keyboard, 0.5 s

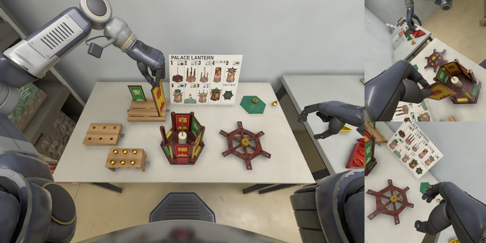R 430 418 244, -1 100 0, -26 -1 97, 52, tips 15 13 124, 24 80 125, 7 80 125, -10 41 66, -21 39 59. L -90 352 381, 6 100 -1, -99 6 16, 0, tips 15 -38 125, 17 -51 125, 6 -44 65, -10 -43 57, -22 -41 52. Base. Head 0 57. Camera 751, 0 84 54, 100 0 0

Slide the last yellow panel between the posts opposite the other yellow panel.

L> d23 f20 s22 e16
